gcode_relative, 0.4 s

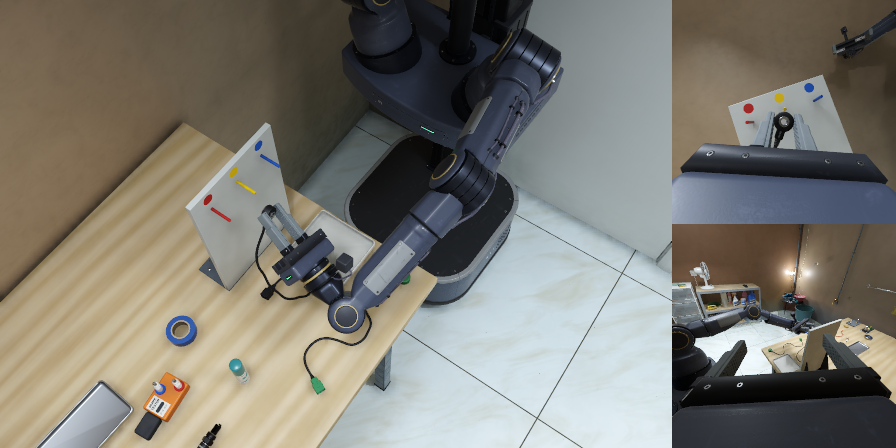R 287 -242 1285, 53 83 -19, 85 -51 16, 110. L 638 19 1079, -16 -88 45, -91 -4 -40, 27. Camera 1002 528 2121, -35 -34 -87, -62 78 -5

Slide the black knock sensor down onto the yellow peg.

T2 G91 G1 X-0.5 Y-0.6 Z-0.2 A0.1 B-0.4 C-0.4 S0.0
